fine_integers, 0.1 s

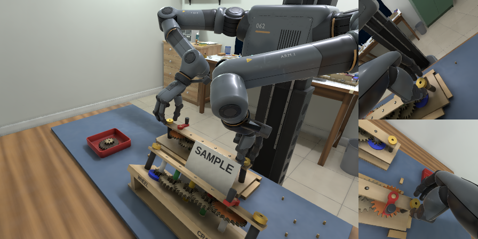R 508 -161 911, 1 -1 -100, 97 -23 1, 29, tips 16 23 124, 25 68 124, 6 69 124, -13 42 58. L 503 152 911, 1 0 -100, 100 2 1, 29, tips 18 -24 124, 26 -69 125, 6 -69 125, -13 -42 57. Camera 958 363 1260, -62 -64 -45, -73 68 3
50758,-16116,91098,24561,19417,-30,2895,1612,2302,12377,2545,6817,12442,560,6877,12410,-1346,4207,5773,50294,15186,91085,21919,22352,62,2892,1777,-2397,12359,2557,-6945,12466,560,-6934,12466,-1348,-4214,5727

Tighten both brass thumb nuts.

50652,-15916,91144,19633,24432,67,3319,1614,2144,12327,2608,7023,12444,560,7083,12413,-1346,4004,6435,50172,15343,91127,16545,26673,-10,3334,1677,-2235,12358,2625,-7227,12424,560,-7135,12462,-1347,-4009,6450
